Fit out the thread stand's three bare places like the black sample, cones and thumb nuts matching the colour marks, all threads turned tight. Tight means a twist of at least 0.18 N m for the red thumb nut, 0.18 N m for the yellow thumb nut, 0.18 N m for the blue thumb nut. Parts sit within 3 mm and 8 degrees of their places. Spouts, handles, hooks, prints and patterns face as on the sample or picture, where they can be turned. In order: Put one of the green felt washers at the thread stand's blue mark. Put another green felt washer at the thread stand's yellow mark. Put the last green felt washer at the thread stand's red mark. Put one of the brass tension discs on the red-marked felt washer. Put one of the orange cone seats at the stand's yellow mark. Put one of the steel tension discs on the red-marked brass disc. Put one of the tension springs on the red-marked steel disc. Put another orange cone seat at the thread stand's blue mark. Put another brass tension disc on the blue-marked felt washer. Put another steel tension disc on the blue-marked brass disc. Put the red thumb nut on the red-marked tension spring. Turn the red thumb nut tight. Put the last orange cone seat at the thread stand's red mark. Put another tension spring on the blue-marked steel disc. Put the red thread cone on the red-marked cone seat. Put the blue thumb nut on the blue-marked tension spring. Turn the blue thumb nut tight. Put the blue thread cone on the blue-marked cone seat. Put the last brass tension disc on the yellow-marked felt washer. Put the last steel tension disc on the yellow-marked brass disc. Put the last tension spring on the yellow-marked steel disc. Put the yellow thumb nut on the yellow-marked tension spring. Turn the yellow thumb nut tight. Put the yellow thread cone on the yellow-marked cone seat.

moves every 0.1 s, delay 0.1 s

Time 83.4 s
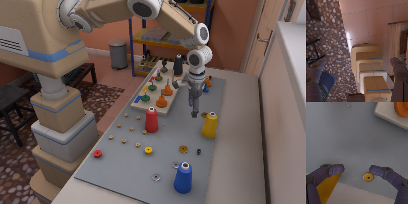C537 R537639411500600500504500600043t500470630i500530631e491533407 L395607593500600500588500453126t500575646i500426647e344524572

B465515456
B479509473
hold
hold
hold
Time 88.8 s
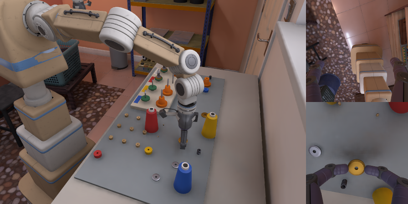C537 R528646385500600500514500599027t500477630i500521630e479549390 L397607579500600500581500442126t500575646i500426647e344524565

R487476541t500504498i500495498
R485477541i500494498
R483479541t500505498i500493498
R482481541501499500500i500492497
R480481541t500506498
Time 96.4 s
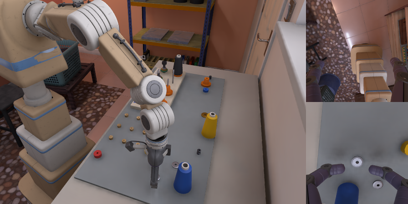C537 R504650350500600500512500599041t500471630i500529631e466542377 L397607579500600500581500442126t500575646i500426647e345524565

R498513501t500502500i500499500
R499510500t500502499i500497499
R499504500t500503499i500494498
Rt500505498i500492497
R498498500t500499501i500501501
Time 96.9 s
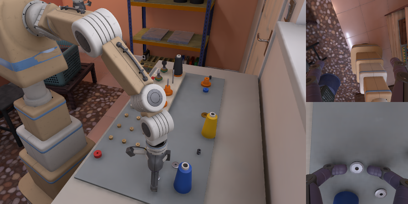C537 R504655350500600500512500599031t500475629i500524629e467546377 L397607579500600500581500442126t500575646i500426647e345524565

hold
Rt500502501i500498502
Ri500496501
Rt500505500
Rt500504500i500495500
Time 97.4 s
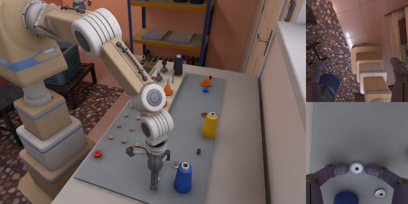C537 R504655350500600500512500599025t500479630i500520631e467546377 L397607579500600500581500442126t500575646i500426647e345524565

Ri500495500
Rt500502500i500495500
Rt500499499i500498498
Rt500501498i500496497
hold
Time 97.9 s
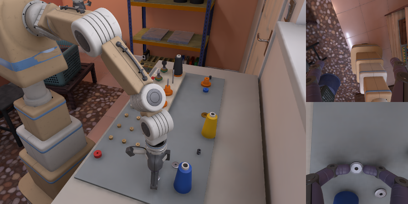C537 R503655350500600500512500599021t500480629i500517630e467545377 L397607579500600500581500442126t500575646i500426647e345524565

R499495500t500503499i500495499
R498490500
R497484501t500504499
R497479503i500495498
R493473512t500503500i500497499
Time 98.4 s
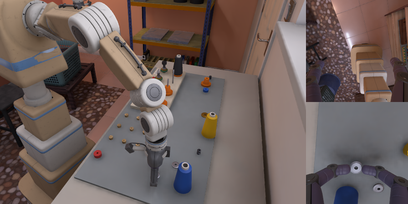C537 R503649351500600500512500599019t500481629i500516631e465540377 L397607579500600500581500442126t500575646i500426647e345524565

R489469522
R487469532t500503499i500496498
R486472538i500495498
R485476541t500504498i500494497
R485479543i500493497
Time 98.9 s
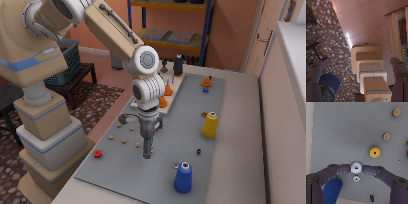C537 R497634368501600499512500599018t500481630i500516631e457522378 L397607579500600500581500442126t500575646i500426647e345524565

R487481545t500505497
R488483546i500492496
R489486546500499501500
R490487548t500506497i500491496
R493489548501500500500
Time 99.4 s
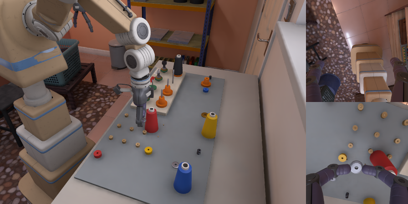C537 R491626394500600499511501599018t500481630i500516631e454514382 L397607579500600500581500442126t500575646i500426647e345524565

R494490549
R495492549t500505497i500492496
R497494548t500504498i500493497
R500496550
R501498549t500503498i500494497
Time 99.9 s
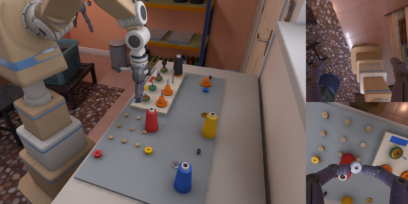C537 R490622419500600499511501599018t500481630i500516631e460515387 L397607579500600500581500442126t500575646i500426647e345524565

R502502549501499500500t500503499i500495498
R504507548e532518529
R505512541
R504516533
R502516520t500504498i500494497
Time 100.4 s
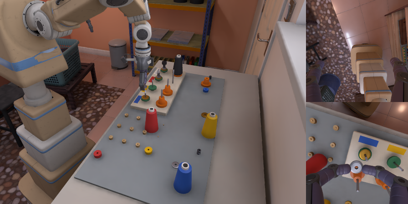C537 R493627443500600499511501599018t500481630i500516631e476523401 L397607579500600500581500442126t500575646i500426647e345524565

R499514509i500493496
R498507502i500494497
Rt500503498i500495498
hold
R499498500
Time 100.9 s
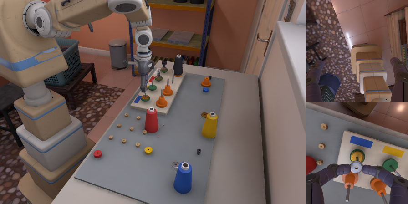C537 R493632447500600500511500599018t500481630i500516631e481528406 L397607579500600500581500442126t500575646i500426647e344524565

hold
hold
R499499500
R499501501
R499502500
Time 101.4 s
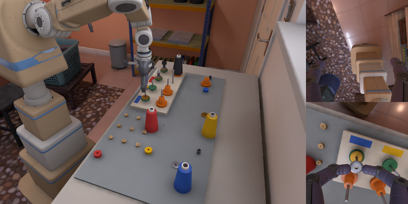C537 R494633447500600500510500599018t500481630i500516631e481528406 L397607579500600500581500442126t500575646i500426647e344524565

R499503500
R499506499
R499510499
R499514500
R498516500
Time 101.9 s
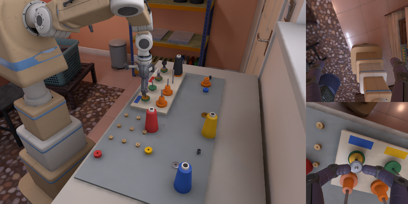C537 R494637448500600500510500599018t500481630i500516631e483531407 L397607579500600500581500442126t500575646i500426647e344524565

R498513499
R499507499
R499502500
hold
Ri500495497
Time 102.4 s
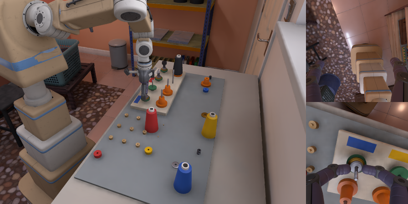C537 R494643448500600500510500599018t500481630i500516631e485535409 L397607579500600500581500442126t500575646i500426647e344524565

hold
Rt500502499i500496498
Rt500501500i500499500
R498497499t500499500i500501500
Rt500497500i500504500
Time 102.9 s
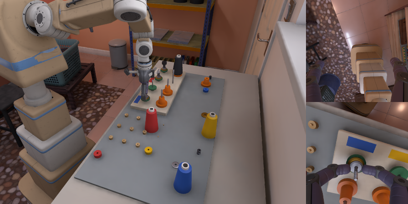C537 R494643448500600500511500599019t500481630i500516631e485535409 L397607579500600500581500442126t500575646i500426647e344524565

R498495499t500494500i500506500
R498488499t500492500i500511500
R498480498i500508500
R497472491500497500500t500497500
R496468481500493500500
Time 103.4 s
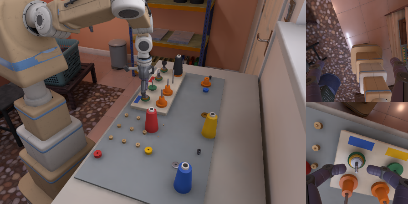C537 R493635446500600500509500600037t500472630i500526631e482530405 L397607579500600500581500442126t500575646i500426647e344524565

R492475467499488500500e478478476
R489484457499484500500e473476475
R486492453500482500500e471478476
R483496450500481500500
R481499450499481500500
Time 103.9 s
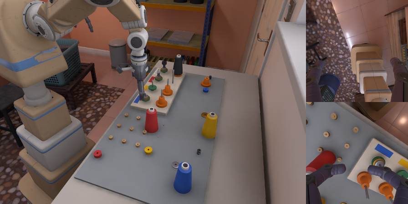C537 R488628427500600501482499598038t500472630i500527631e470520393 L397607579500600500581500442126t500575646i500426647e344524565

R480502453499482501500
R477503454499481501500
R475504454499481500500
R474506456499481500500
R472508458499481500500
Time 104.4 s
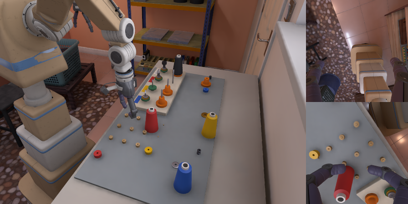C537 R477630401500600501449500586038t500472630i500527631e453513383 L397607579500600500581500442126t500575646i500426647e345524565

R470510459499481500500
R468511461500481500500
R468513463500482500500
R468516466499483500500e495506493
R471520472499485501500e510508498
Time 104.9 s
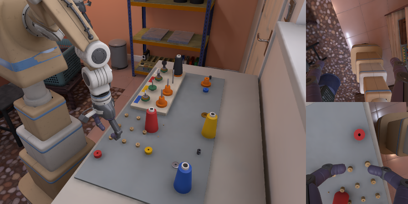C537 R461637380501600501423500564038t500472630i500527631e440514375 L397607579500600500581500442126t500575646i500426647e345524565

R476522477499488501500e512514495
R486519487499494500500e507516492
R494514495e506514494
R497507499500499500500
hold
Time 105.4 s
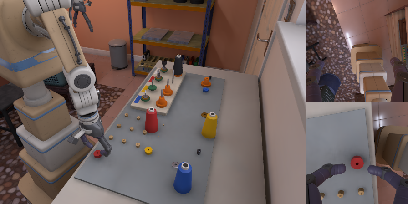C537 R453648372500600500415500552038t500472630i500527631e444521372 L397607579500600500581500442126t500575646i500426647e345524565

hold
R498507500
R498515500
R499514500
R499510501
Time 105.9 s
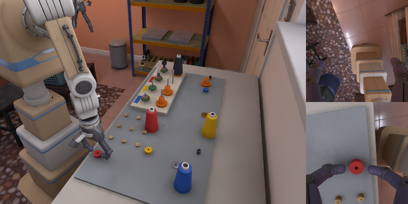C537 R452652372500600500414500551038t500472630i500527631e446525371 L397607579500600500581500442126t500575646i500426647e345524565

R499505501
hold
hold
Rt500506500i500495500
hold
Ri500494500
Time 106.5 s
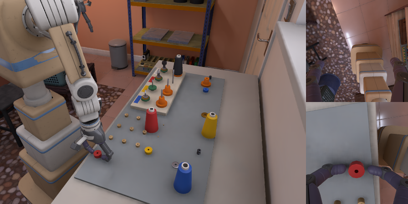C537 R453654373500600500414500552033t500475630i500525631e447528370 L397607579500600500581500442126t500575646i500426647e345524565

Rt500503500i500494500
Ri500494500
Rt500502500i500494500
Rt500499499i500498499
Rt500501498i500496497
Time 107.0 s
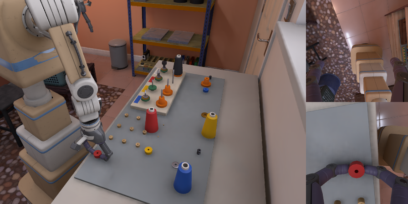C537 R453654373500600500414500552023t500479631i500519632e447528370 L397607579500600500581500442126t500575646i500426647e345524565

Rt500503497i500493495
Rt500504498
Rt500506498i500492497
R499495500
R499491500i500493498
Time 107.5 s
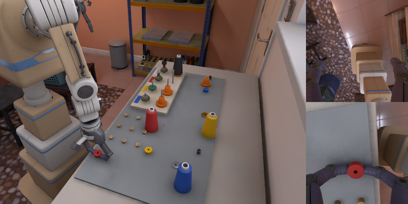C537 R453654373500600500414500552021t500479629i500517630e447527370 L397607579500600500581500442126t500575646i500426647e345524565

R498487500500496500500
R499486500500490499500i500492497
R500485500500481499500
R500485502500473500500
R500485502500468500500
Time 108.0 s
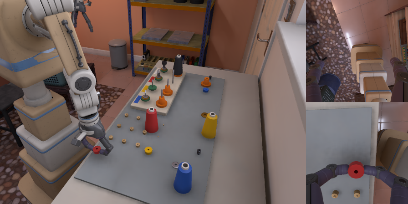C537 R453648373500600500407500537021t500479630i500517630e445522372 L397607579500600500581500442126t500575646i500426647e345524565

R501486503500465500500
R501486502500464500500e498488507
R501485502501464500500e498488508
R500486502501465500500e508487514
R500486503500464499500e512488516
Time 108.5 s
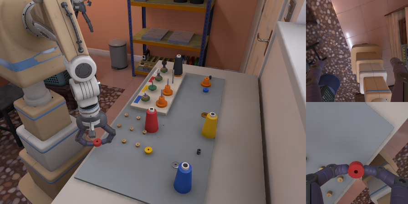C537 R454640374500600500406500467021t500479630i500517630e446513379 L397607579500600500581500442126t500575646i500426647e345524565

R501487503500463499500e514489518
R501487502500464500500e510490516
R500487502500464500500e509490517
R500487502501465500500e512491518
R500487502501467500500e515493520
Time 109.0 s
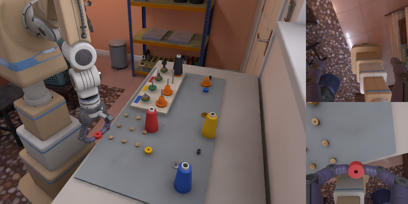C537 R455634376500600500442500418021t500479630i500517630e451508386 L397607579500600500581500442126t500575646i500426647e345524565

R500489502500472500500e511495516
R500492502500479500500e509497512
R500494501501487499500e510500510
R499497499501494499500e507502506
R498499499500498500500
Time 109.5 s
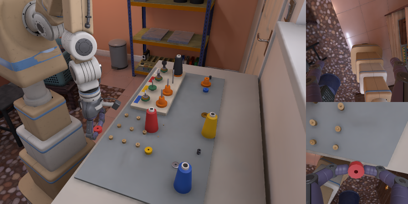C537 R456629377500600501486501401021t500479630i500517630e458506395 L397607579500600500581500442126t500575646i500426647e345524565

hold
hold
hold
B502500500
B506501500
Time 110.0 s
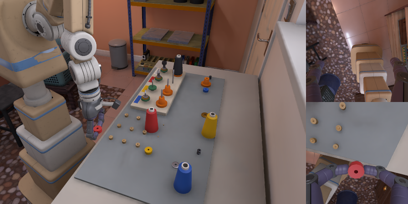C537 R456630377500600500487500401021t500479630i500517630e458506395 L397607579500600500581500442126t500575646i500426647e345524565

B511502500
B515503500
B519504500
R499498500 B523504500
B527505501
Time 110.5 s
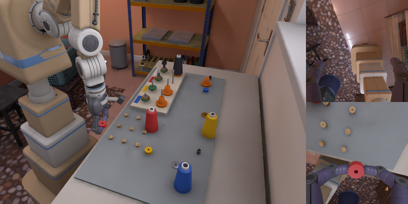C537 R459630384500600500487500401021t500479630i500517630e461506402 L401607586500600500581500442126t500575646i500426647e348524571

B531506501
B534506500
B538507500
B541507501
B543507501
